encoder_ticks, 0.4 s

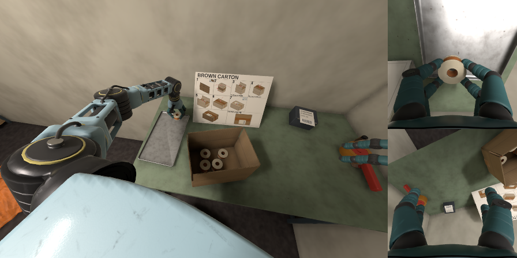R joints 124 79 -104 124 98 -89 -45, 428 -290 377, 27 7 -96, -2 100 6, 112, tips 18 -66 131, 19 67 131, -19 66 131, -19 -66 131. L joints 60 45 -76 53 78 -71 -62, 549 401 52, 0 0 -100, -34 94 0, 31, tips 18 23 131, 19 -24 131, -19 -22 131, -19 21 131. Torso joints 849. Base. Head 29 54. Camera 119 36 679, 50 29 -82, 49 -87 0
3455,2945,870,3460,3160,1039,1533,112,18,-66,131,19,67,131,-19,66,131,-19,-66,131,2732,2562,1180,2654,2933,1241,1340,31,18,23,131,19,-24,131,-19,-22,131,-19,21,131,849,0,0,2048,2383,2668

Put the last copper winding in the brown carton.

3454,2946,870,3460,3159,1040,1533,112,18,-66,131,19,66,131,-19,66,130,-19,-66,131,2870,2675,1211,2850,2955,1048,1424,12,19,-5,117,19,19,106,-19,17,107,-19,-19,106,850,0,0,2048,2383,2668
